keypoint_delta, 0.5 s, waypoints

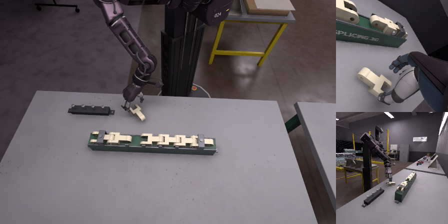R -126 675 440, 1 100 -1, -76 0 -64, 55, tips 13 5 104, 20 73 105, 5 73 105, -8 34 56, -18 33 50. Base. Camera 739, 2 86 52, 100 -3 0

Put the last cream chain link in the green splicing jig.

R501507500502500504496501498t500500500i500500500m500500500r500500500l500500500 B500500500
